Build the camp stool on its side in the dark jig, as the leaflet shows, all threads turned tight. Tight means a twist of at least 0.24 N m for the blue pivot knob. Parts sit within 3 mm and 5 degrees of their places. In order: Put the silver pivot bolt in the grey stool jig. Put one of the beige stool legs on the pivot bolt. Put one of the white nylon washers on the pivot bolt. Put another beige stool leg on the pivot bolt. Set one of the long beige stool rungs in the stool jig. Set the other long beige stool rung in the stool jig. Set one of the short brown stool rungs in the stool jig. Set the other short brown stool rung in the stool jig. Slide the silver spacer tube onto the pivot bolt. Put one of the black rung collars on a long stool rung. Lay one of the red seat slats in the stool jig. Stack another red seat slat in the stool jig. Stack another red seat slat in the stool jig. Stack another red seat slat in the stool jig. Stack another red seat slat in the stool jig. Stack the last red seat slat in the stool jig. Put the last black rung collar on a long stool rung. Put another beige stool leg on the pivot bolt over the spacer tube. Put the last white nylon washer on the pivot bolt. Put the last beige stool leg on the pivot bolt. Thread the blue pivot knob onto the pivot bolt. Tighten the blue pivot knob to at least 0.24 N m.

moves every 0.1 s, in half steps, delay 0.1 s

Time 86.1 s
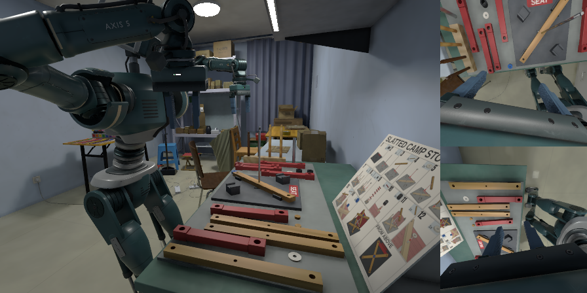C511 R481513372501598519400500508043e413480333 L527512511505600500438503421110e475445568

L521490565498476486500
L520494569497474484500
L519498572496472485500
L518502568494472487500
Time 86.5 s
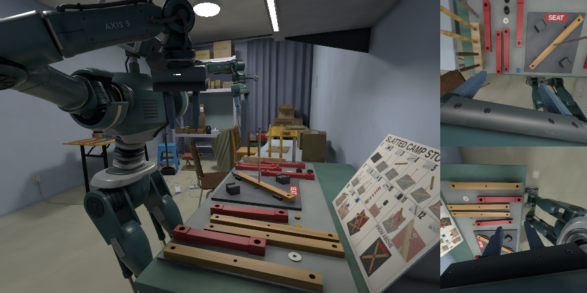C511 R481513372501598519400500508043e413480333 L531510524516599499453507412110e468451576

L517506566494472485500
L517512560492474486500e474562541
L518518553492474488500e484572538
L521524542492476488500e492574531
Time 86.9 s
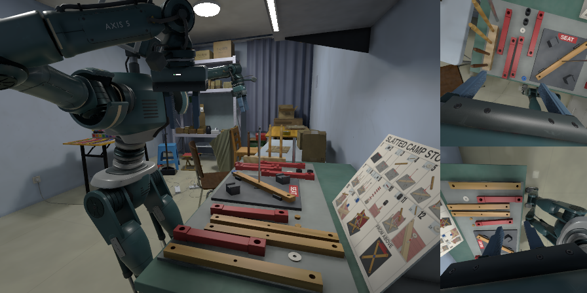C511 R481513372501598519400500508043e413480333 L535511538526597498472505404110e461462585

L523528529490478488500e499572525
L525528516490482488500e508572519
L530528502492484488500e518572511
L532524489492488488500e528572504
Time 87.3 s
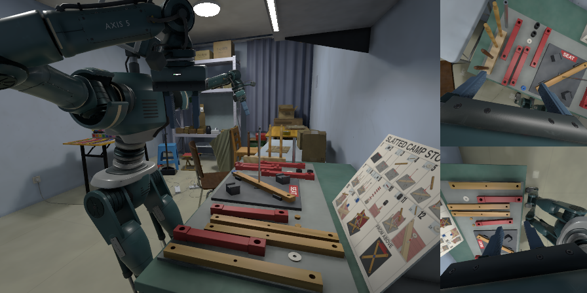C511 R481513372501598519400500508043e413480333 L540517545535594496489500401110e461477591

L536518475494490487500e537564498
L538512466496492487500
L540506457496496487500
Re498500501 L540498451497498484500e549538482
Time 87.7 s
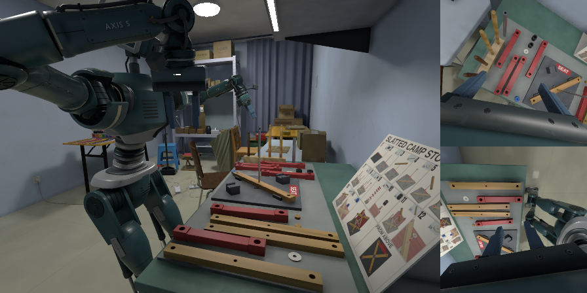C511 R481513372501598519400500508043e413480333 L547521540544590495496496400110e468491590

L539490447499498484500e552524479
L536480444501500483500e550514477
L533478442501500483500e550510473
L530474445501500483500e545502474
